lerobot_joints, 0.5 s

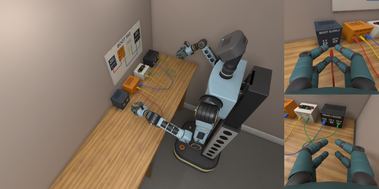R joints -13 19 38 130 54 -81 65, 445 -386 953, 76 20 -61, 26 -97 1, 16, tips 19 -16 131, 19 16 131, -19 16 131, -19 -16 131. L joints -9 8 7 120 35 -47 65, 544 233 908, 89 -28 -36, -30 -95 0, 14, tips 19 15 132, 19 -15 131, -19 -7 131, -19 8 132. Torso joints 686. Base. Camera 107 737 1945, 34 -49 -80, -87 -48 -8
{"right_j1.pos": -13.2, "right_j2.pos": 19.2, "right_j3.pos": 37.9, "right_j4.pos": 130.4, "right_j5.pos": 54.3, "right_j6.pos": -80.6, "right_j7.pos": 64.6, "right_grip.pos": 14, "right_thumb_x.pos": 18.6, "right_thumb_y.pos": -16.1, "right_thumb_z.pos": 131.1, "right_index_x.pos": 18.6, "right_index_y.pos": 16.1, "right_index_z.pos": 131.2, "right_middle_x.pos": -18.6, "right_middle_y.pos": 15.9, "right_middle_z.pos": 131.4, "right_ring_x.pos": -18.6, "right_ring_y.pos": -16.2, "right_ring_z.pos": 131.0, "left_j1.pos": -9.3, "left_j2.pos": 8.1, "left_j3.pos": 7.3, "left_j4.pos": 120.1, "left_j5.pos": 35.3, "left_j6.pos": -46.9, "left_j7.pos": 64.6, "left_grip.pos": 12, "left_thumb_x.pos": 18.6, "left_thumb_y.pos": 15.0, "left_thumb_z.pos": 131.5, "left_index_x.pos": 18.6, "left_index_y.pos": -15.0, "left_index_z.pos": 131.1, "left_middle_x.pos": -18.6, "left_middle_y.pos": -6.8, "left_middle_z.pos": 131.4, "left_ring_x.pos": -18.6, "left_ring_y.pos": 7.8, "left_ring_z.pos": 131.5, "t1.pos": 686.5, "forward.pos": 0.0, "left.pos": 0.0, "turn_left.pos": 0.0}

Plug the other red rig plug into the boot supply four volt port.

{"right_j1.pos": -13.3, "right_j2.pos": 19.1, "right_j3.pos": 37.9, "right_j4.pos": 130.4, "right_j5.pos": 54.4, "right_j6.pos": -80.6, "right_j7.pos": 64.6, "right_grip.pos": 14, "right_thumb_x.pos": 18.6, "right_thumb_y.pos": -16.1, "right_thumb_z.pos": 131.1, "right_index_x.pos": 18.6, "right_index_y.pos": 15.7, "right_index_z.pos": 131.1, "right_middle_x.pos": -18.6, "right_middle_y.pos": 16.6, "right_middle_z.pos": 131.4, "right_ring_x.pos": -18.6, "right_ring_y.pos": -16.9, "right_ring_z.pos": 131.1, "left_j1.pos": -7.5, "left_j2.pos": -9.8, "left_j3.pos": 6.1, "left_j4.pos": 110.5, "left_j5.pos": 12.2, "left_j6.pos": -28.1, "left_j7.pos": 68.5, "left_grip.pos": 12, "left_thumb_x.pos": 18.6, "left_thumb_y.pos": 15.1, "left_thumb_z.pos": 131.5, "left_index_x.pos": 18.6, "left_index_y.pos": -15.1, "left_index_z.pos": 131.1, "left_middle_x.pos": -18.6, "left_middle_y.pos": 2.9, "left_middle_z.pos": 127.3, "left_ring_x.pos": -18.6, "left_ring_y.pos": -1.9, "left_ring_z.pos": 127.4, "t1.pos": 686.5, "forward.pos": 0.0, "left.pos": 0.0, "turn_left.pos": 0.0}
